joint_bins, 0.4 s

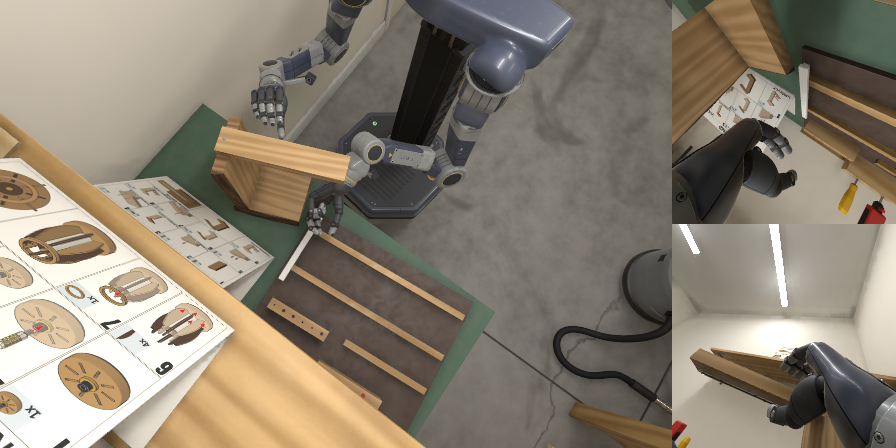R joints 52 15 -53 109 129 -39 -90, 483 -65 1180, 62 79 -1, 1 0 100, 54, tips 15 13 125, 20 82 125, 4 82 125, -12 82 121, -27 84 109. L joints 20 20 -51 111 -27 -69 -70, 558 156 1013, 76 65 -9, -54 70 47, 23, tips 15 -28 125, 24 -66 125, 6 -66 125, -10 -40 66, -21 -39 60. Torso joints 585. Base. Camera 714 353 2103, -17 -17 -97, -71 71 0

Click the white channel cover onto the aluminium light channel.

128 128 128 128 128 128 128 144 128 128 128 128 128 128 128 128 128 128 128 128 128 128 128 149 141 145 126 208 128 122 61 128 128 128 128 128 128 128 128 128 128 128 128 128 128 128 128 128 128 128
